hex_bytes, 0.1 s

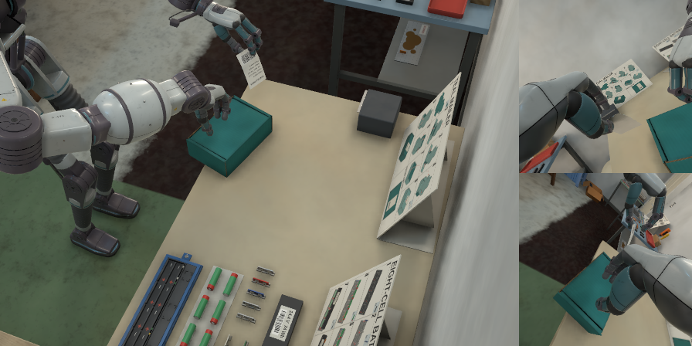R -172 1385 1263, 9 99 -6, 40 2 92, 48, tips 21 24 153, 30 93 154, 6 92 154. L -75 1301 1476, 51 82 -28, -71 58 40, 27, tips 22 -34 153, 30 -81 155, 5 -81 154. Base. Camera 2352, -2 79 61, 100 3 0

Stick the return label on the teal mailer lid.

8A385480A8047D380B6EF8007D4800800822801800827800800800800800800800C62800800800800800800800800800800800800
